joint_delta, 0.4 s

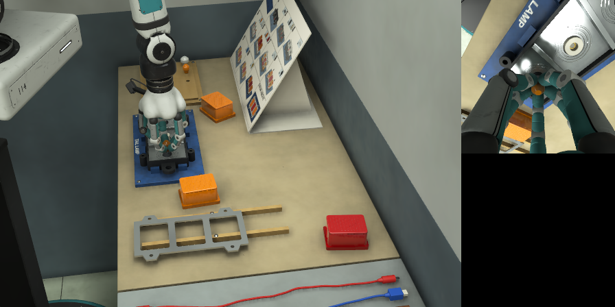R joints -38 43 132 0 5 29, 334 215 58, 0 0 -100, 99 17 0, 14, tips 0 -15 146, 14 -5 146, 9 12 146, -9 12 146, -14 -4 146. Torso joints 858. Base. Camera 802 -985 901, -21 80 -57, 97 23 -3

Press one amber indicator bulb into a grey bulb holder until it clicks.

R500511496499494501486t500511494i484504491m491485490r511487490l516507490 B500500500
